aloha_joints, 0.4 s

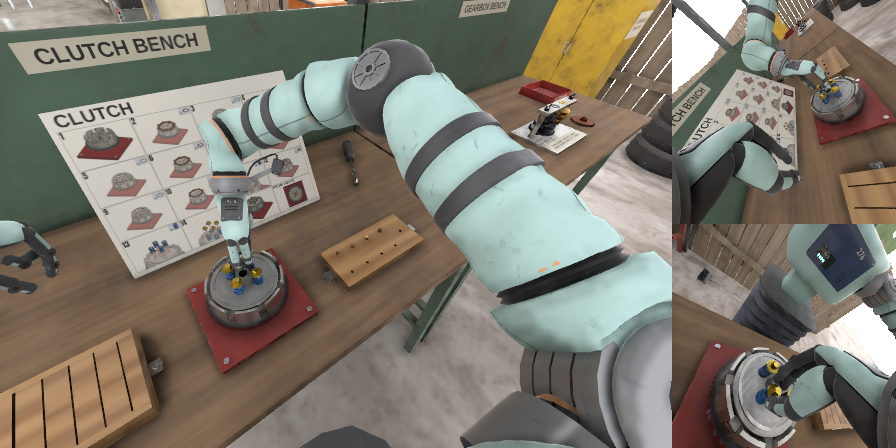R joints 112 30 -125 65 -42 96 21, 477 -75 128, 0 0 -100, -91 41 0, 17, tips 13 24 104, 20 54 105, 6 54 105. L joints 64 70 -41 113 111 -78 26, 478 176 221, 0 -1 -100, -61 79 -1, 5, tips 13 -27 105, 13 -52 106, 6 -37 62. Torso joints 271. Base. Head -29 41. Camera 118 -41 550, 60 -37 -71, -48 -87 5
[1.115, 1.217, -0.721, 1.978, 1.939, -1.368, 0.456, 0.06, 0.013, -0.027, 0.105, 0.013, -0.052, 0.106, 0.006, -0.037, 0.062, 1.951, 0.518, -2.186, 1.140, -0.741, 1.671, 0.365, 0.21, 0.013, 0.024, 0.104, 0.020, 0.054, 0.105, 0.006, 0.054, 0.105, 0.271, 0.000, 0.000, 0.000, -0.509, 0.708]

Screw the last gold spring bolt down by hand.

[1.114, 1.217, -0.721, 1.978, 1.939, -1.368, 0.456, 0.06, 0.013, -0.028, 0.105, 0.013, -0.052, 0.106, 0.005, -0.037, 0.062, 1.950, 0.519, -2.187, 1.139, -0.740, 1.670, 0.365, 0.11, 0.013, 0.028, 0.104, 0.020, 0.050, 0.105, 0.006, 0.049, 0.105, 0.271, 0.000, 0.000, 0.000, -0.509, 0.708]
